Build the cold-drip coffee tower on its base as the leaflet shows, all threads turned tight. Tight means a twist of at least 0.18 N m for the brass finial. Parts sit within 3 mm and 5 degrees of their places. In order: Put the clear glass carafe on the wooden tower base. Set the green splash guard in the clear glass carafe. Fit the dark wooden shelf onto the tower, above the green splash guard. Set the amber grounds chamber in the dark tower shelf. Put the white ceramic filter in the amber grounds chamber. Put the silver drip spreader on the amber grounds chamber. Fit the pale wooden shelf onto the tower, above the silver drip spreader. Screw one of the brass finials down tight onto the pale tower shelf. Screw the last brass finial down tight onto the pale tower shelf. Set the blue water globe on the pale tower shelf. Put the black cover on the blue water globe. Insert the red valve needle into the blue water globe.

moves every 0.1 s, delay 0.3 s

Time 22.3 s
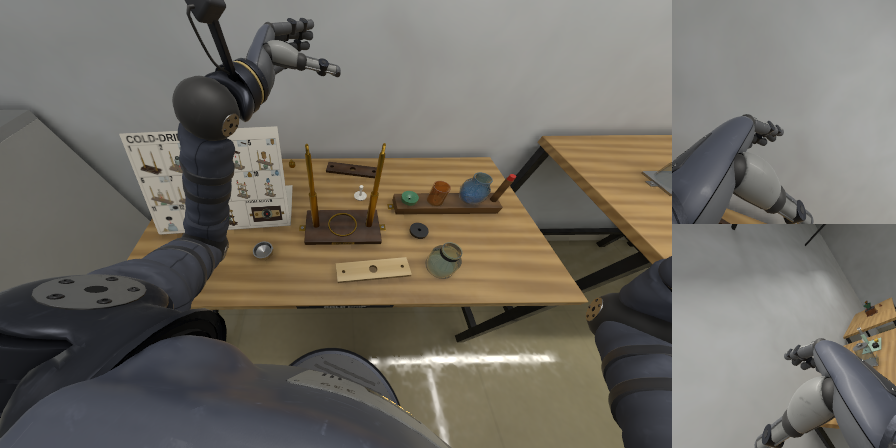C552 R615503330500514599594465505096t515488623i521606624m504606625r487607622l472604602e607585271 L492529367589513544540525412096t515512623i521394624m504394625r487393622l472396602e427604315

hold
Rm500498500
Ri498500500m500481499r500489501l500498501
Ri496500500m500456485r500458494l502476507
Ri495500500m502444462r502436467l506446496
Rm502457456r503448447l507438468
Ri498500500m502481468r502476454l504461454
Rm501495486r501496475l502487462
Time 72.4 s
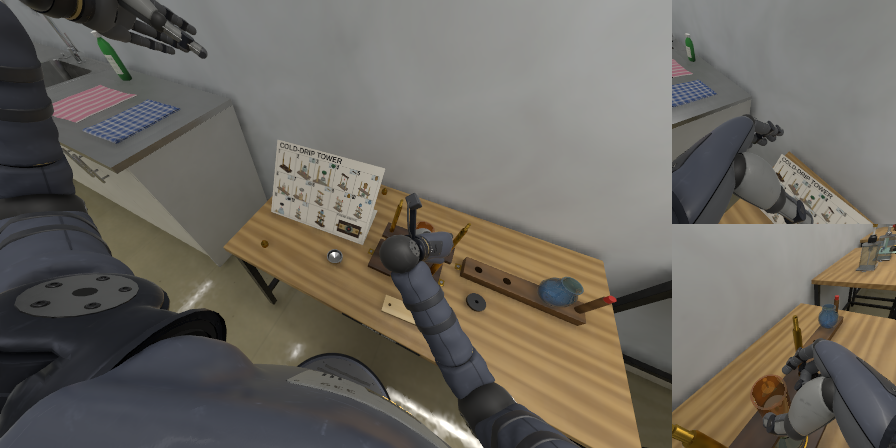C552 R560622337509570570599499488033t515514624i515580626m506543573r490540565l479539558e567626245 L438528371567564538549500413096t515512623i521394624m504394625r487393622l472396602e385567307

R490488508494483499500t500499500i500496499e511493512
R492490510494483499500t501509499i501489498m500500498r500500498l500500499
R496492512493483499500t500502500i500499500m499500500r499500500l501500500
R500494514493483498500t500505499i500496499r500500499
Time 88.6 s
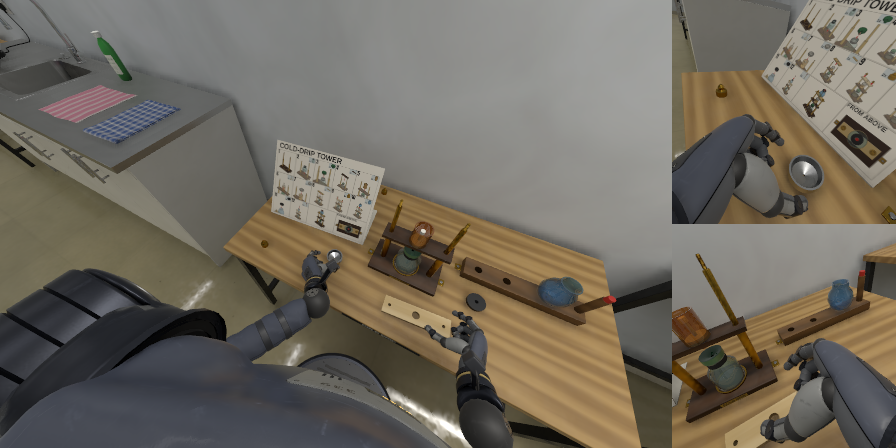C552 R568649287469564570591500541048t515503624i515590625m506544574r490540566l479539560e565610164 L491673343548567557577500436048t515497625i515410626m506457575r490460566l479461559e424628253

L508512511500499500500
L510514513
L509512511t500497500i500503500
L508510509t500496500i500504500
L506510508i500504500
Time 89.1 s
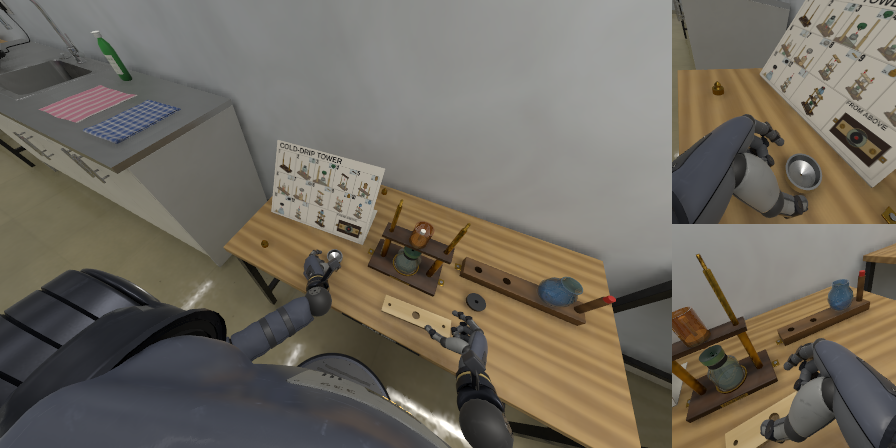C552 R568649287469564570591500541048t515503624i515590625m506544574r490540566l479539560e565610164 L493676346547567557577500436048t515497625i515410626m506457575r490460566l479461559e427629255

L505507506t500496500i500504500
L503505504i500504500
Lt500497500i500504500
Lt500497500i500504500
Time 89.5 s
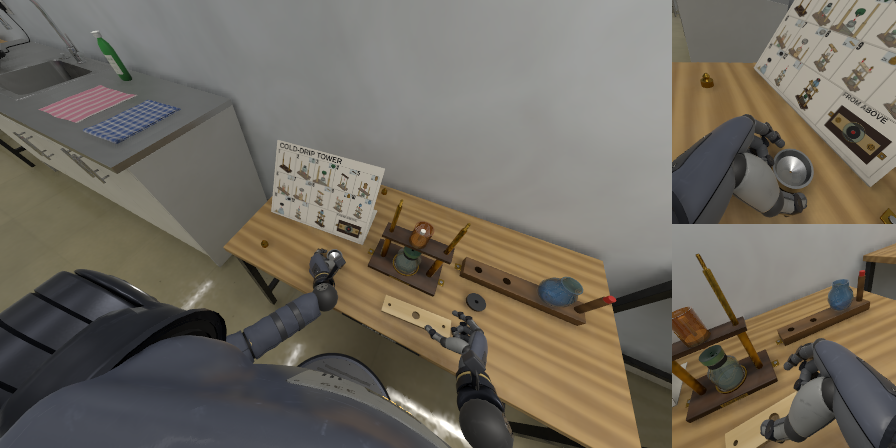C552 R568649287469564570591500541048t515503624i515590625m506544574r490540566l479539560e565610164 L496681350547567557577500436043t515493625i515413626m506457575r490460566l479461559e433630258

Lt500497500i500505500
L500500500t500497500
Lt500501500i500500499
Lt500496500i500504500m500500499r500500499
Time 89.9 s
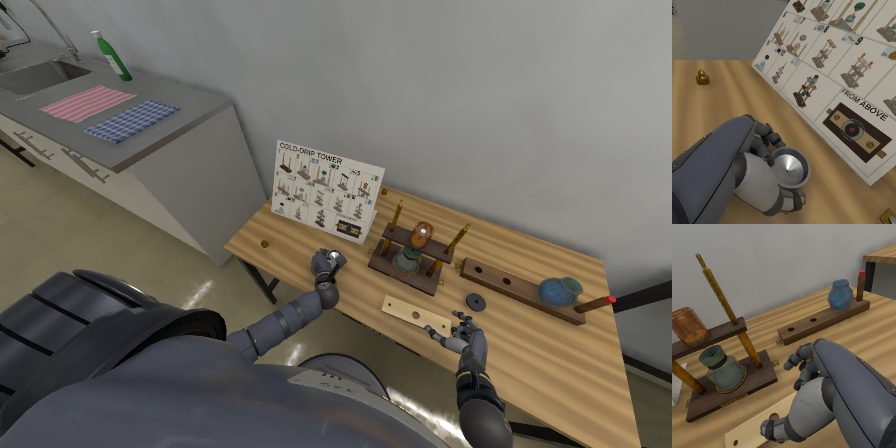C552 R568649287469564570591500541048t515503624i515590625m506544574r490540566l479539560e565610164 L497682351547567557577500436037t515489625i515419626m506457575r490460566l479461559e434630259

Lt500490499i501510499m500500497r500500497l500499498
Lt500485498i501515498l501500497
L500498500m500500497r500500497l501499497
L502487499500501500500t500484498i501515498m500500497r500500497l501499498e494499502
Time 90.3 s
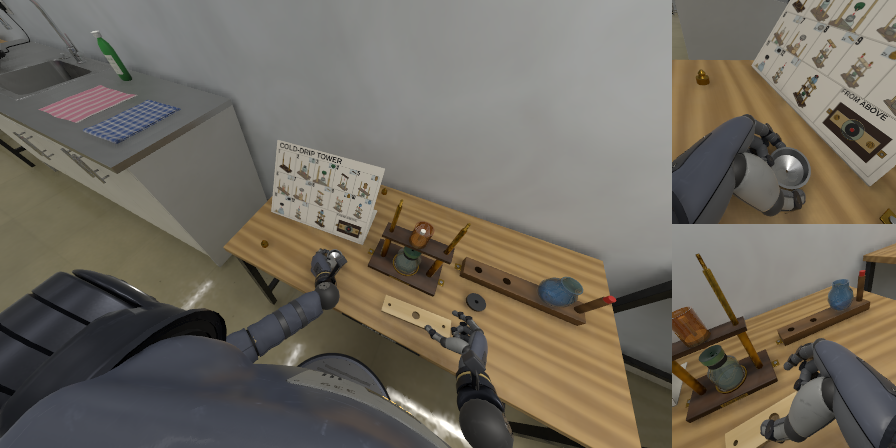C552 R568649287469564570591500541048t515503624i515590625m506544574r490540566l479539560e565610164 L497682351547567557577500436035t515489625i515421625m506456574r490460565l479461559e434630259

L503474499500502500500t501484498m500500497r500500497l501500498
L507466498500504500500m500500497r500500497l500500498
L511463496500506500500m500500497r500500497l500500498
L516459495500508500500e493498505
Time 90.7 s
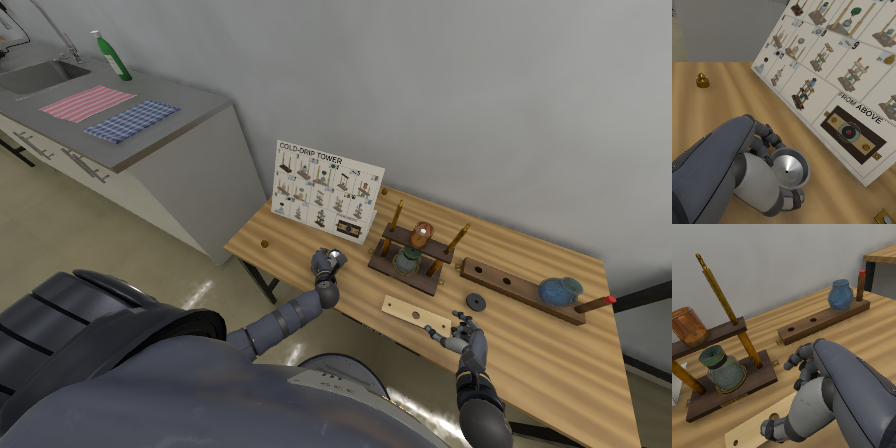C552 R568649287469564570591500541048t515503624i515590625m506544574r490540566l479539560e565610164 L498678351548567556576500435034t515488624i515422625m506456570r490460562l479460556e433630259

L519455494500509500500m500500497r500499497l500499498e494498509
L521453494501510500500e497499511
L523452494501512500500m500500497l500499498e500499513
L524452493500512500500e504500516
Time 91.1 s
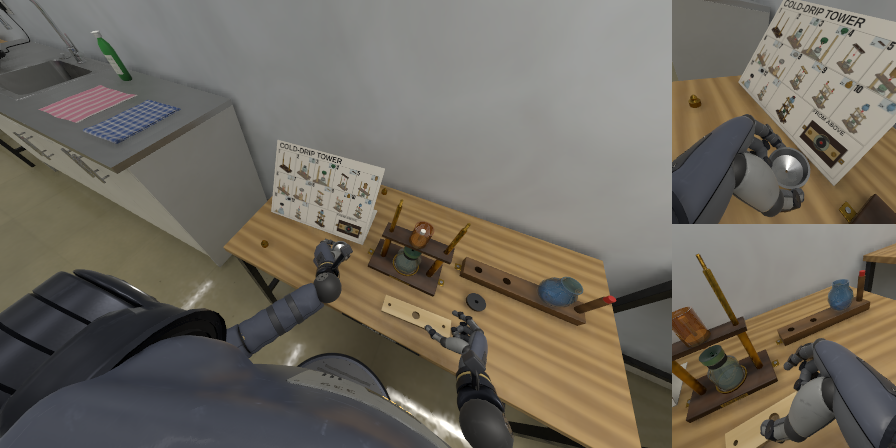C552 R568649287469564570591500541048t515503624i515590625m506544574r490540566l479539560e565610164 L503662349553568551570500429034t515488624i515421625m506456567r490460559l479460554e430629260

L526452492500512500500m500499498r500499499l500499499e509500519
L528454492500511500500e515500521
L530455491500511499500e522500521
R500500500 L534459489500510499500r499499499e528500522
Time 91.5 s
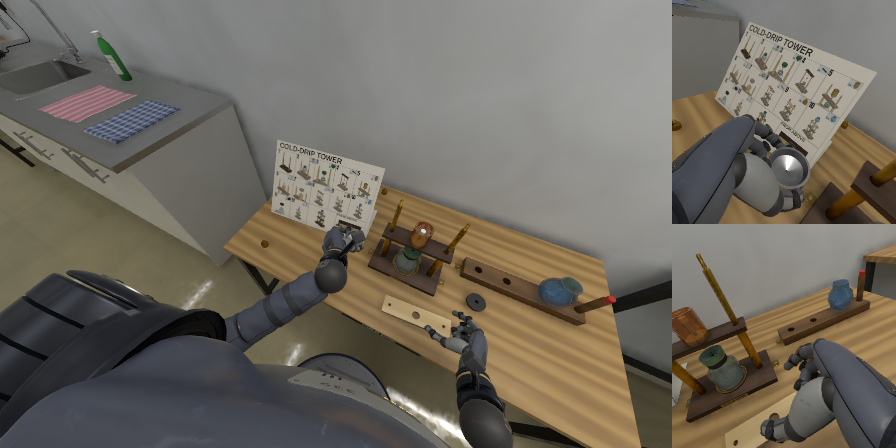C552 R568649287469564570591500541048t515503624i515590625m506544574r490540566l479539560e565610164 L514641345560568542557500418034t515488624i515421625m506456564r490459557l478459551e430629266

L538463488500508500500e529496534
L543470486500506500500e532491541
L546479486e540492528
L550488485500499500500e550495509
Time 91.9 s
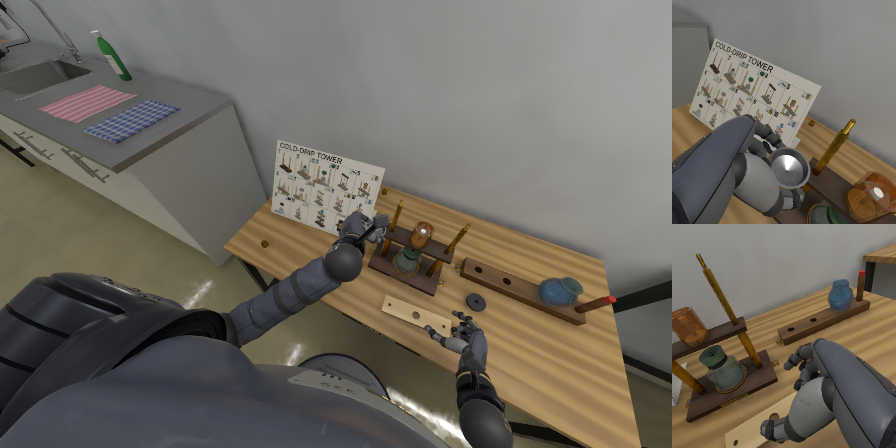C552 R568649287469564570591500541048t515503624i515590625m506544574r490540566l479539560e565610164 L528622341567567532544500410034t515488624i515421625m506455563r490458556l478458551e439629275

L551494486500497500500e553494500
L546500499500492500500e548488508
L537504514500488500500e540482520
L521509522500488499500e523482525
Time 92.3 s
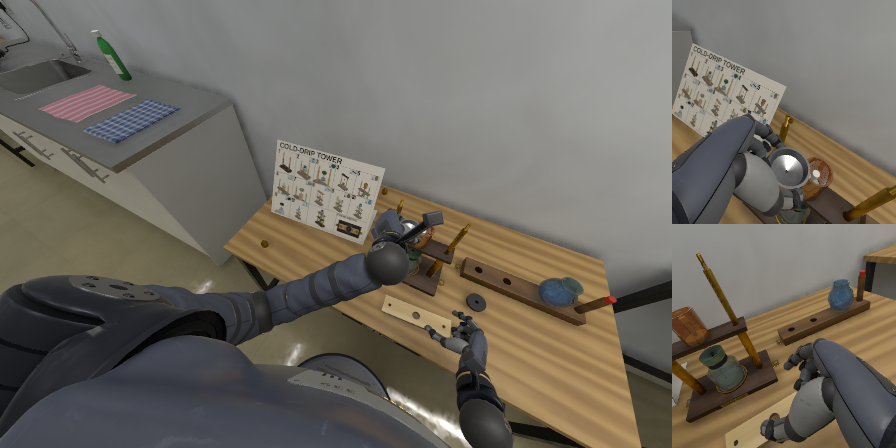C552 R568649287469564570591500541048t515503624i515590625m506544574r490540566l479539560e565610163 L548614334567567531542500409034t515488624i515421625m506455563r490458556l478458551e456626286

L507513522499490499500e508485524
L499513514499494500500e499490518
L498509506500498500500e497495511
L499505501
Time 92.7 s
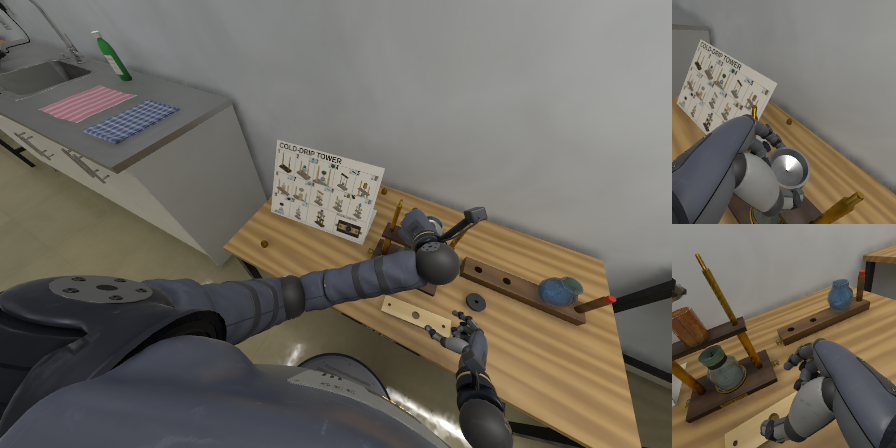C552 R568649287469564570591500541048t515503624i515590625m506544574r490540566l479539560e564610163 L561617341561567541556500417034t515488624i515421625m506455563r490458556l478458551e473620293

hold
hold
hold
L500502499e499498503
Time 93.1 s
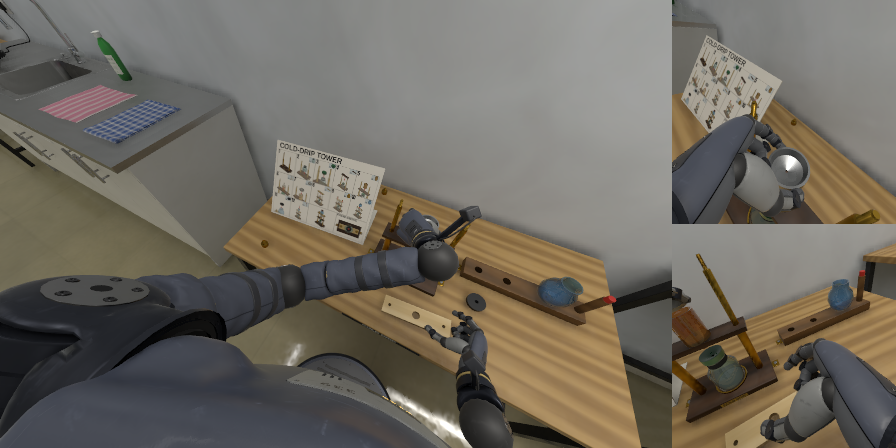C552 R568649287469564570591500541048t515503624i515590625m506544574r490540566l479539560e565610164 L561621344560567543559500419034t515488624i515421625m506455563r490458556l478458551e472617298

L499505499500500501500e498497506
L499507500e497497507
L500507500e498498506
L500505500e499498503
L500503500
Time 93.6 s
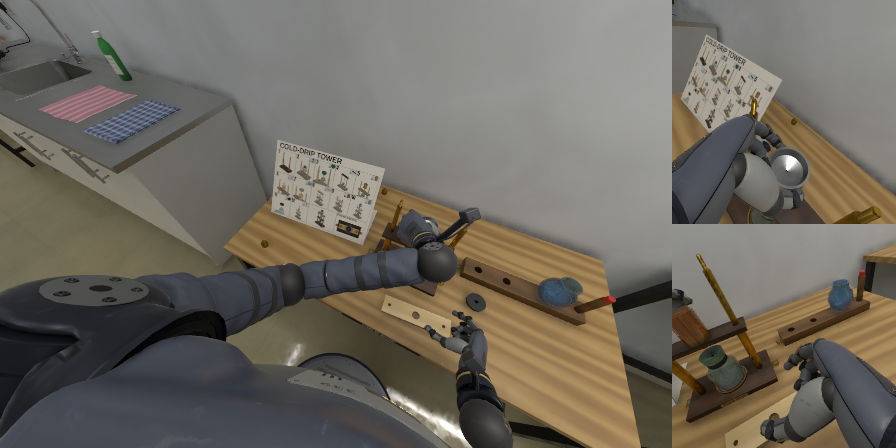C552 R568649287469564570591500541048t515503624i515590625m506544574r490540566l479539560e565610164 L561622343560568543559500419034t515488624i515421625m506455563r490458556l478458551e472617299

L500502500
hold
hold
hold
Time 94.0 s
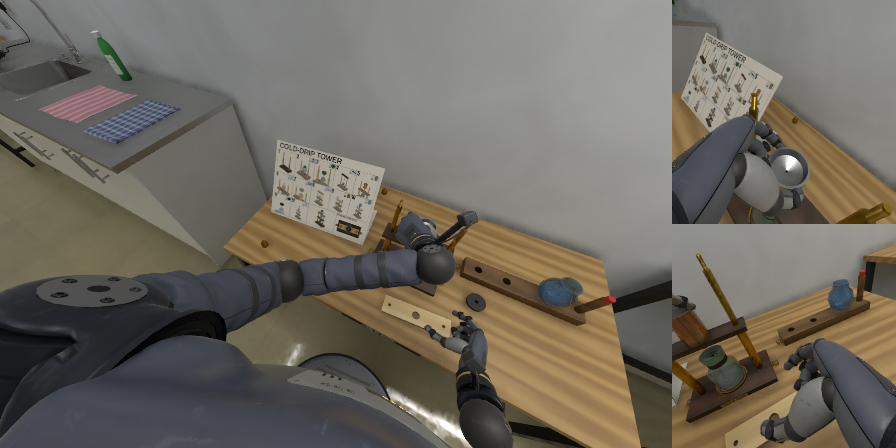C552 R568649287469564570591500541048t515503624i515590625m506544574r490540566l479539560e565610164 L561624343559568543559500419034t515487624i515421625m506455563r490458556l478458551e471616301

R499502502496497499500 Lt501492499i501508499
R498505505493494497500 Lt499500500i500501500
R498507507490491495500 Lt500501500i500498500
R498509508489489494500 Lt500502500i500497500
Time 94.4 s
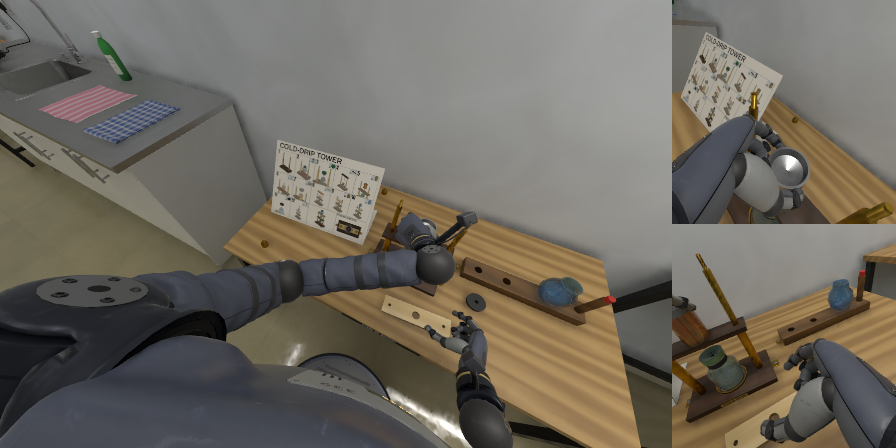C552 R568649287469564570591500541048t515503624i515590625m506544574r490540566l479539560e565610164 L561624343559568543559500419034t515487624i515421625m506455563r490458556l478458551e471616301

R498509509488488493500 Lt500503500i500496500
R497510509488488492500 L498499499t500507500i500492500m500501503r500501502l500501501
R497510509488487491500 L492491494t500505500i500494500m500500506r501503503l500500503
R497509509489487491500 L486485488500499499500m500500506r500502506l500501504
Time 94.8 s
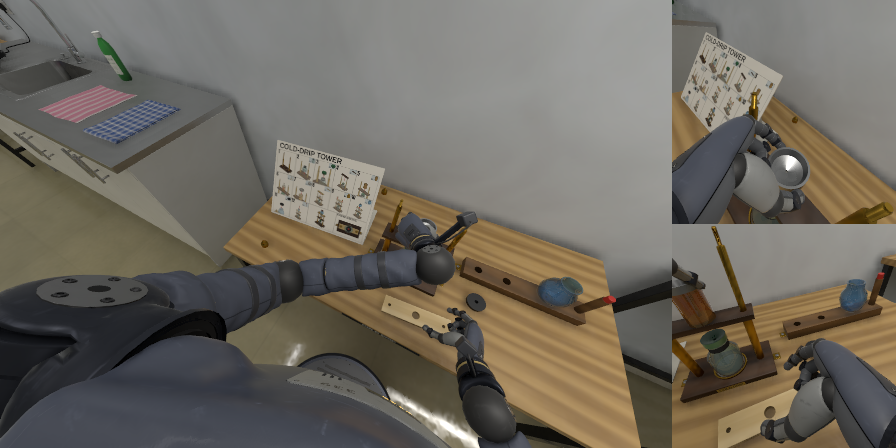C552 R567653290466575557586500552048t515503624i515590625m506544574r490540566l479539560e578612170 L561624343559568543559500419037t515489624i515419625m506455563r490458556l478458551e471616301

R496509509490488491500 L485486478500497497500m500500506r500501504l501503504
R496510508490488490500e516505528 L488493469500495496500m500500505r500500503l501502505e499508487
R496510508490488489500e514505529 L488505463501492493500m500501505r500500502e498512480
R496510509491488489500 L484514464501490492500r500500502e492515476
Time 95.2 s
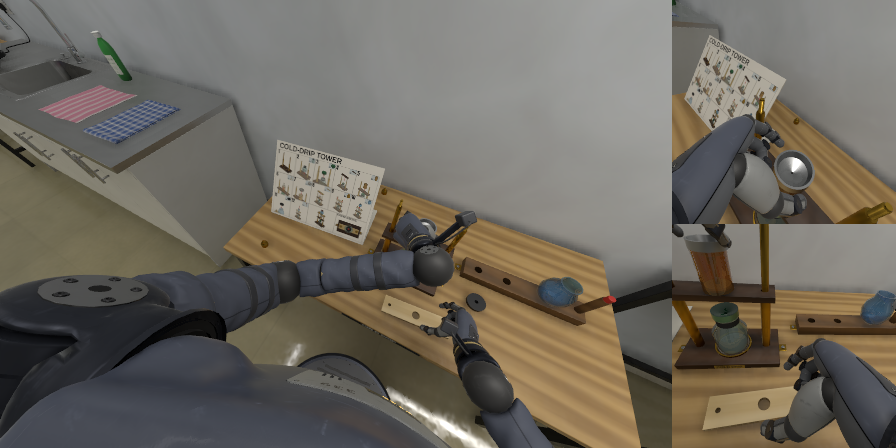C552 R566658293468588534573500568048t515503624i515590625m506544574r490540566l479539560e591614184 L557620340560567544560500420046t515495624i515412625m506456569r490460560l478459554e468618299

R495511509491488489500 L469514481501492494500r500500502l500500502e475513484
R495512509492488489500 L454510501500496497500r500500502e456509498
R495512509493488489500 L447507514r500500502e446505503
R495513508493489489500 L447504519r500500502e445505492
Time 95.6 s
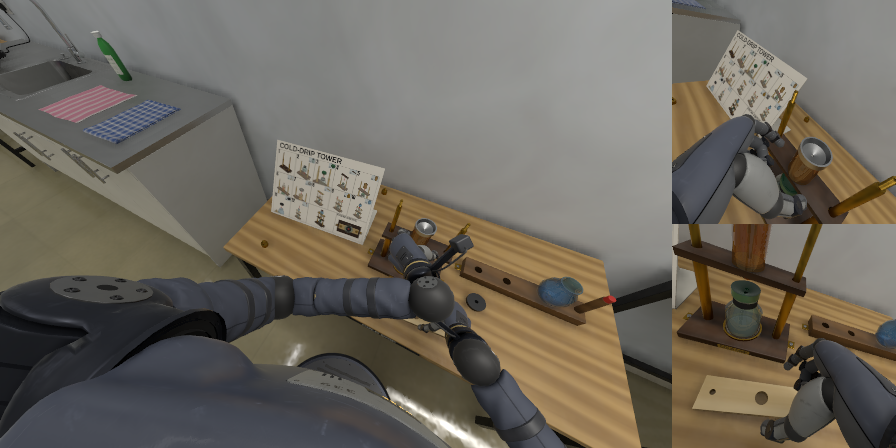C552 R564662296477596518561500579048t515503624i515590625m506544574r490540566l479539560e595616194 L552622327560562551567495426046t515495624i515412625m506457574r490460563l478461558e467622292

R496513506495491490500 L449502520500501500500e446505481
R497512504497493492500 L449502520501502501500e445499487
R498509503498495495500 L449501521e444490499
R499507502499497498500 L449501523500501502500e444481504
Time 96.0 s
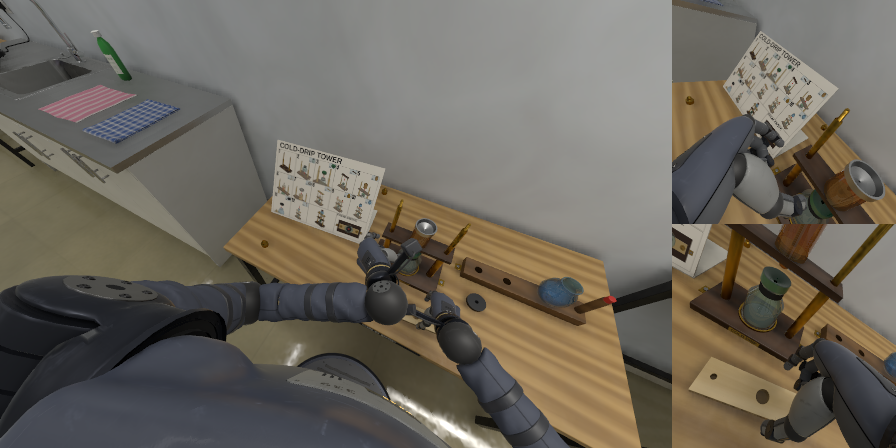C552 R563668299492600504546500589048t515503624i515590625m506544574r490540566l479539560e596619203 L531625330560560553569493428046t515495624i515412625m506457574r490460565l478461560e446625290

L450500523500501502500e444476504
L450499522500501501500e444471504
R500500499500500500500 L450497522500501501500e446466503
L450494523500500502500e449461502
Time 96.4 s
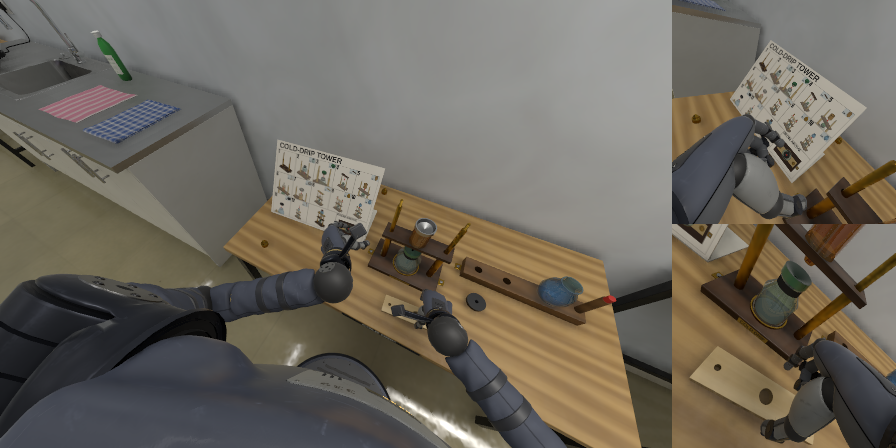C552 R563672300500600500539500592048t515503624i515590625m506544574r490540566l479539560e595620207 L509625339561561551568494427046t515495624i515412625m506457574r490460566l478461560e422621288

L451491522500499502500e454457501
L452488522500498502500e458454501
R500500500 L453484521500496502500e463452502
L455479520500495502500e468449503
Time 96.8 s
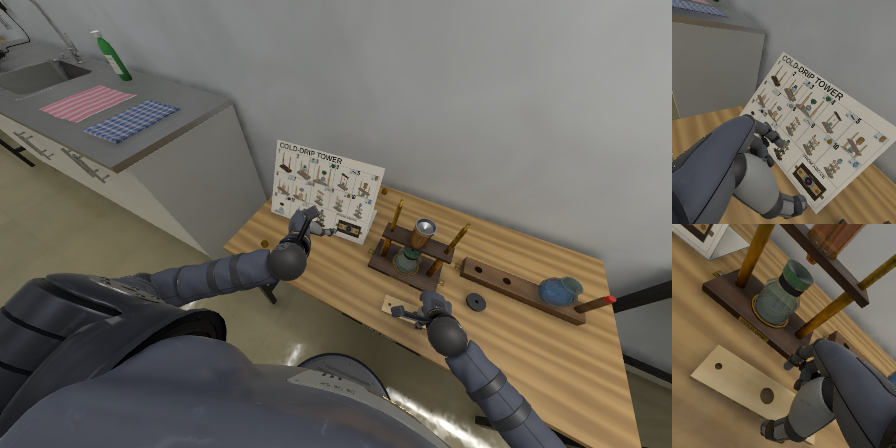C552 R563673300500600500539500592048t515503624i515590625m506544574r490540566l479539560e595620207 L487624349560562550567496426046t515495624i515412625m506457574r490460566l478461560e398606289

L457473520501494502500
L460470519501493502500
L467468516500491501500
L474468512500491501500
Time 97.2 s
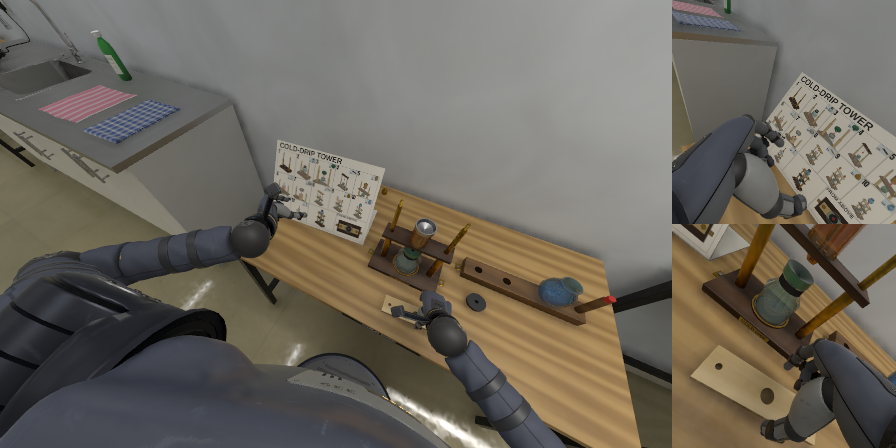C552 R563673300500600500539500592048t515503624i515590625m506544574r490540566l479539560e595620207 L467617358556563553570497429046t515495624i515412625m506457574r490460566l478461560e382585290

L482472509501493501500
L488479506500494501500
L494489503
hold
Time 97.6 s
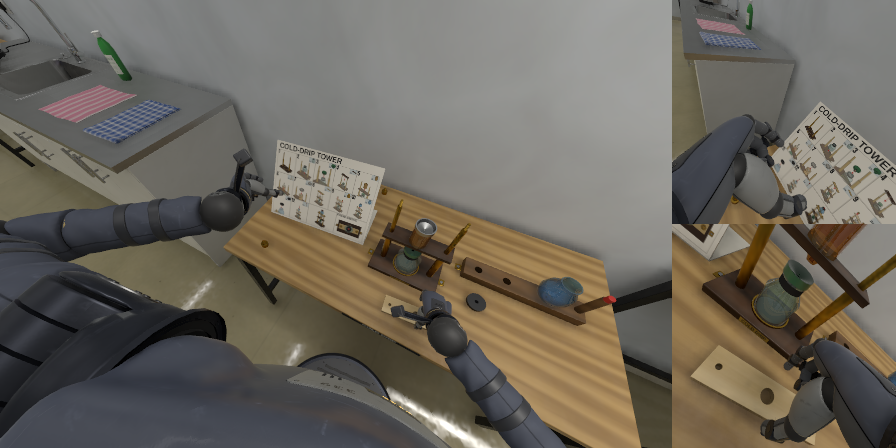C552 R563673300500600500539500592048t515503624i515590625m506544574r490540566l479539560e595620207 L452604365548564560578499438046t515495624i515412625m506457574r490460566l478461560e375566291

hold
hold
R500509500
R501517500t500504500i500496500
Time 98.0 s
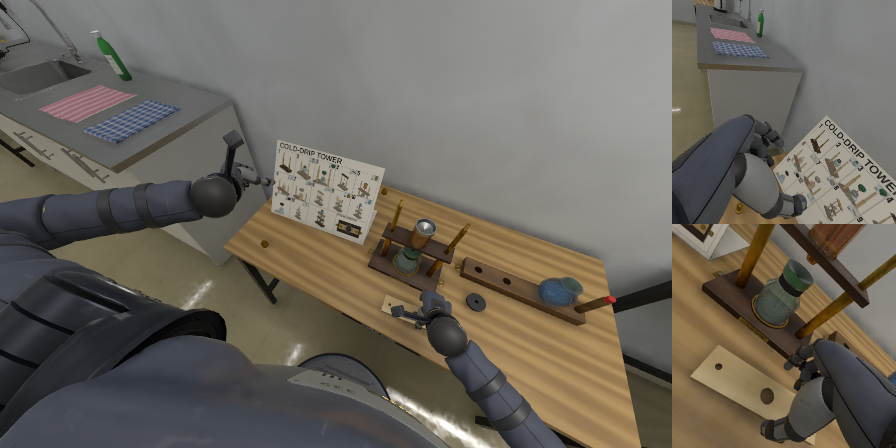C552 R562673300500600500539500592048t515503624i515590625m506544574r490540566l479539560e595620207 L448598367545565562581499442046t515495624i515412625m506457574r490460566l478461560e374561291

R500520499
R500518500t500504500i500495500
R500513500t500504500i500495500
R500508500500500499500t500504500i500495500
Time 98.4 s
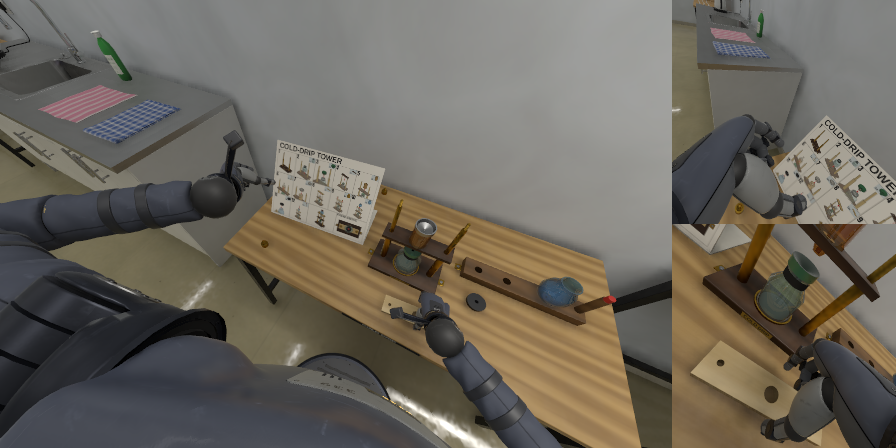C552 R563677300500600500539500592046t515505624i515588625m506544574r490540566l479539560e594620207 L448598367545564562581500442046t515495624i515412625m506457574r490460566l478461560e374562291

R500504500t500504500i500495500
Rt500504500i500495500
R500500500t500504500i499500500
Ri500501500
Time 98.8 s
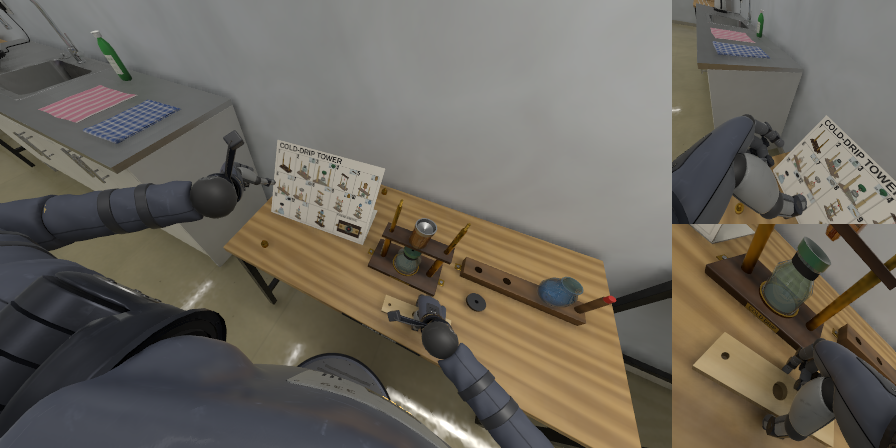C552 R563683300500600500539500592038t515510624i515582625m506544574r490540566l479539560e592621207 L448598367545564562581500442046t515495624i515412625m506457574r490460566l478461560e374562291

Rt501509499i501490499m500500499r500500499l500501499
Rt501519497i502478496m500500497r500500497l500500497
Rt502527495i503469493l501500497
Rt502527495i503471493m500500497r500500497l501500497
Rt502530494i504470493m500500497r500500497l501501497
Rm500500497 Lt500501500i501497500m500500504
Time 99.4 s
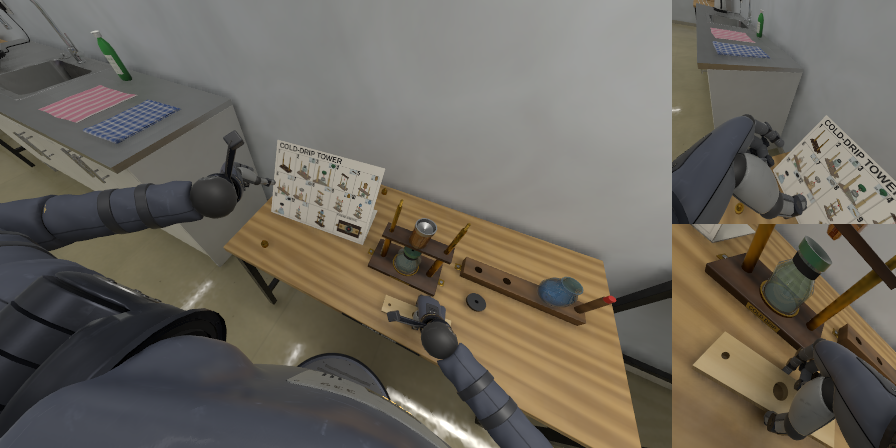C552 R563683300501600500539500592033t515513624i515579625m506544573r490540564l479539558e592622207 L448598367545564562581500442046t515495624i515412625m506457574r490460566l478461560e374562291

Rm500500497r500500497l500500498 Lt500507501i504491501m499495522
Rm500500497r500500497l500500498 Lt500513500i506489501m499472544
Lt501515499i506489500m500448545
Rm500500497r500501498l500501498 Li506491498m501447528
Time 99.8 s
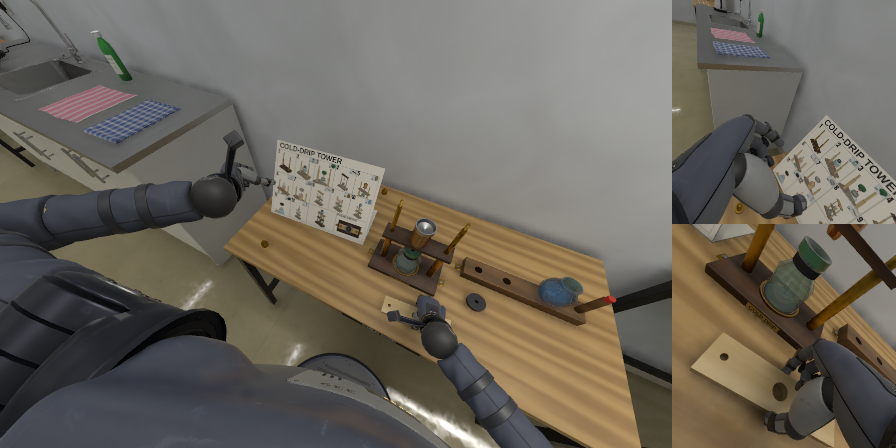C552 R563683300501600500539500592033t515513624i516578625m506544569r490540561l479540555e592622207 L448598367545564562581500442047t515496624i515410625m506457577r490460566l478461560e374562291

Lm502461508
Rm500500497r499501498 Lm501481500
hold
Rt503531493m500501498r499501499l500501499
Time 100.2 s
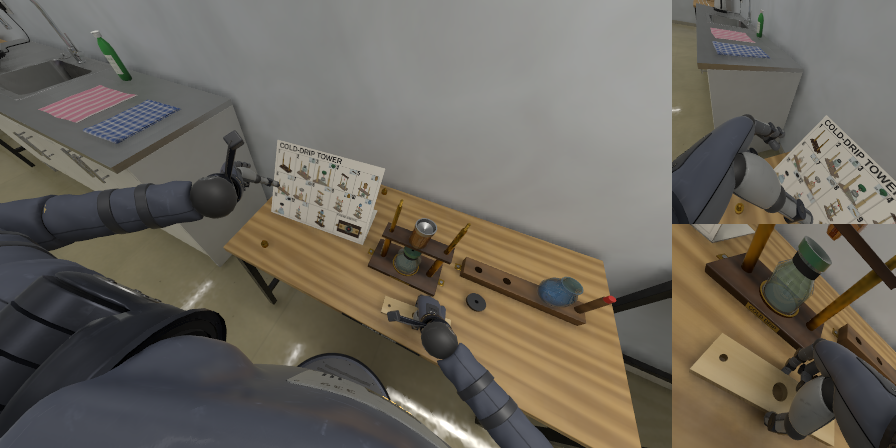C552 R563683300501600500539500592033t514513624i516578625m506544566r491540558l479540552e592622207 L448598367545564562581500442094t515511623i523398625m506406626r490460566l478461560e374562291

R500499500 Lt499494501i500502500m500502500
R501490500 Lt499485501i500510500m500511500
R503477500500499500500t504530493r500502499 Lt500485501i500511500m500512500
R507467500500497500500 Lt500488500m500512500
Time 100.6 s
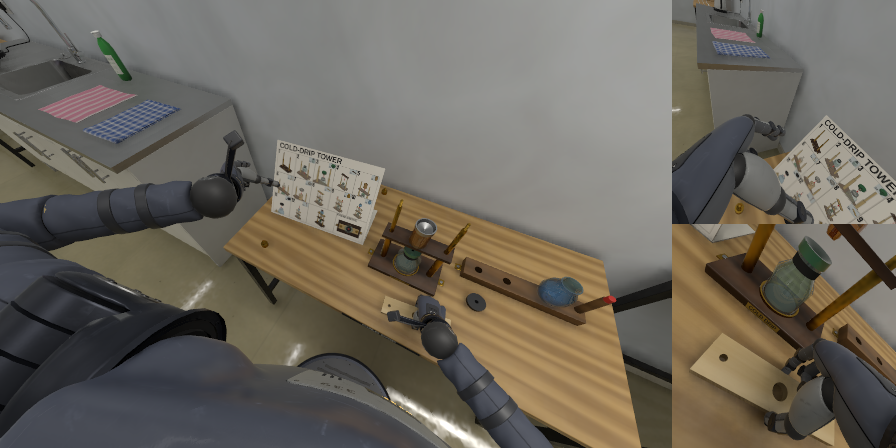C552 R563683300501600500539500592033t515513624i516578625m506544563r490541557l478541551e592622207 L448598367545564562581500442096t516512623i524396625m506394625r490460566l478461560e374562291

R510462499499495500500e522487502 Lt500488500i500509499m500512500
R514457499499494500500e529482503 Lt500487500i500512500m500512500
R518453500500492500500 Lt500493500i500512500m500512500
R520450500500490500500 Lt500495500i500511500m500511500
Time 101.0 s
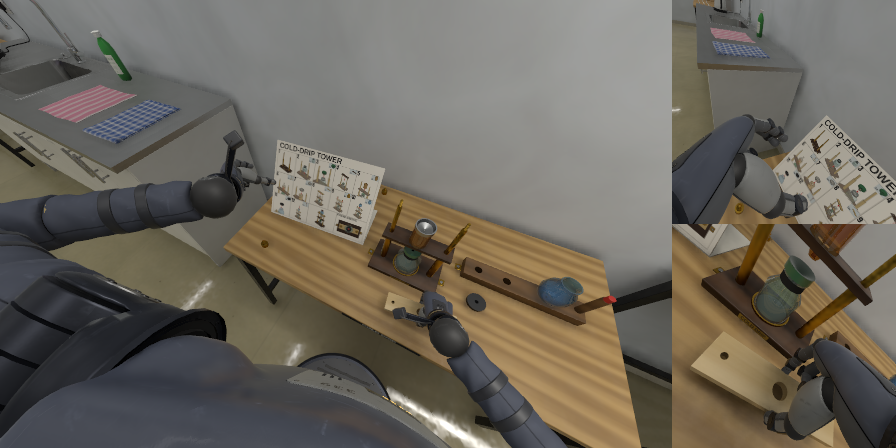C552 R565670300501600500535500594033t516514624i516578626m506545563r490543556l478541551e598618207 L448598367545564562581500442069t515494624i524409625m506409625r490460566l478461560e374562291

R521449500500490500500 Lt500497500i500505500m500505500
R518449503500491501500 Li500504500m500504500
R515449506500492501500 Lt500497500m500502500
R511448511500494500500 Li500502500m500503500
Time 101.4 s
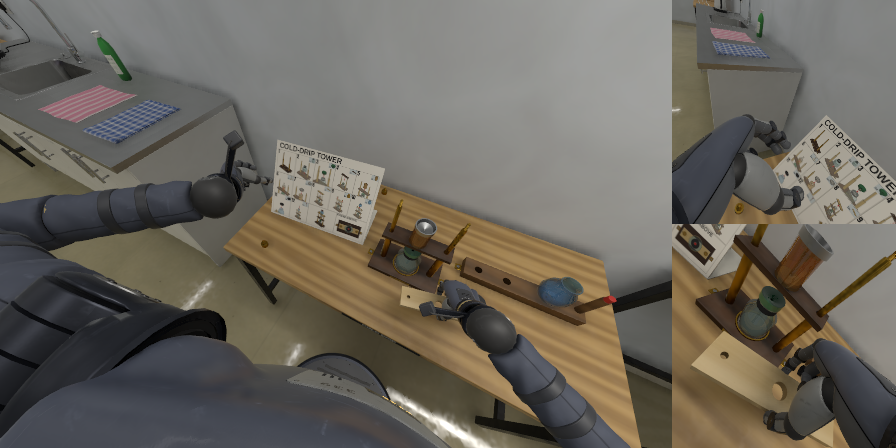C552 R572651300501600500524500597033t516514624i517578626m506545563r490543556l478541551e608610208 L448598367545564562581500442048t515485624i524423625m506422625r490460566l478461560e374562291

R507448514500496500500 Lt500499500i500501500m500501500
R501449518 Lt500499500i500499500
R496451522500499500500 Li500499500
R492454528500501500500
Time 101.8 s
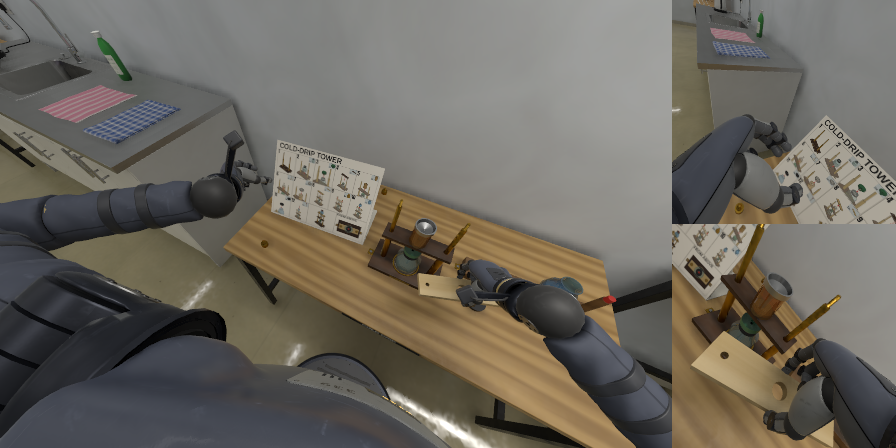C552 R578626304500600500513500599033t516514624i516578626m506545563r490543556l478541551e620599215 L448598367545564562581500442042t515482624i524425625m506425625r490460566l478461560e374562291

R489458532500504500500
R485466538500509500500
R481474543500512500500
R479483546500515500500
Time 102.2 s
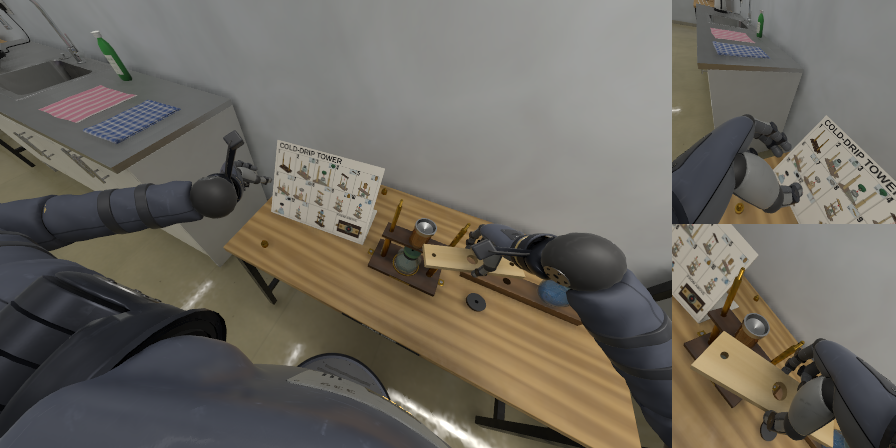C552 R576609314500600501514499599033t516514624i516578626m506545563r490543556l478541551e619598231 L448598367545564562581500442042t515482624i524425625m506425625r490460566l478461560e374562292

R478492546500517499500e469490554
R480500540500515499500
R484504531501511500500
R491507518501507500500
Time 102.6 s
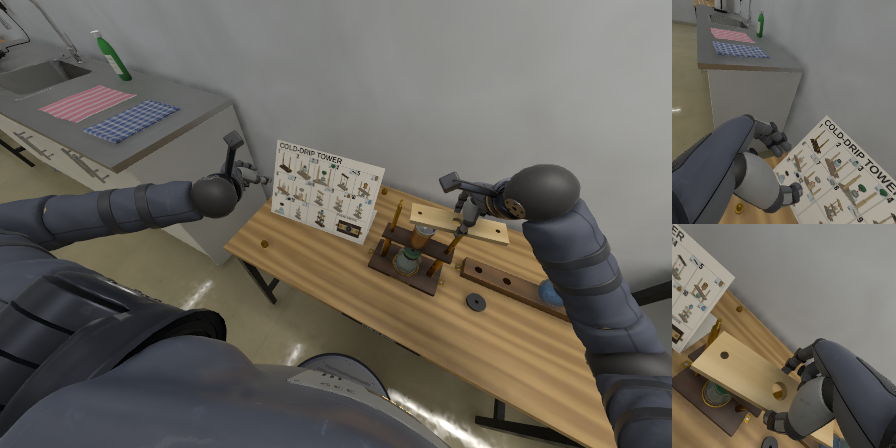C552 R568599332500600500533500595033t516514624i516578626m506545563r490543556l478541551e609596258 L448598367545565562581500442042t515482624i524425625m506425625r490460566l478461560e374562291

R497508507501504500500
R500505502
hold
hold
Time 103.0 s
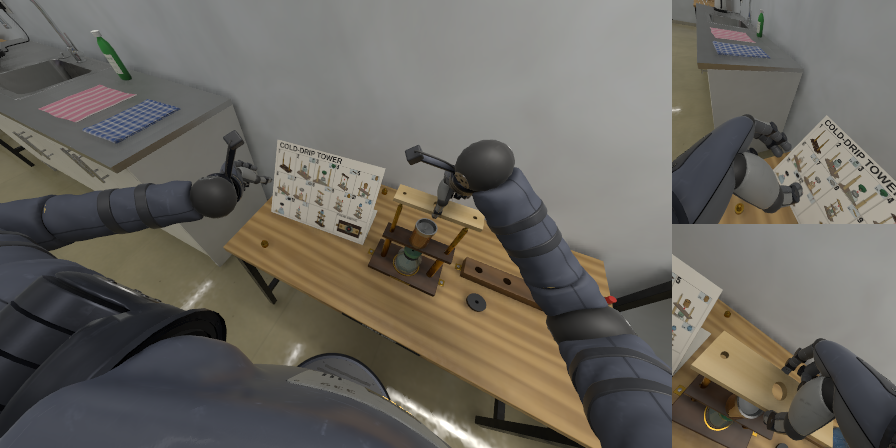C552 R562601344501600500546500589033t516514624i516578626m506545563r490543556l478541551e599594271 L448598367545564562581500442042t515482624i524425625m506425625r490460566l478461560e374562291

R500504499
R500508499500499499500
R500509499
R501509500
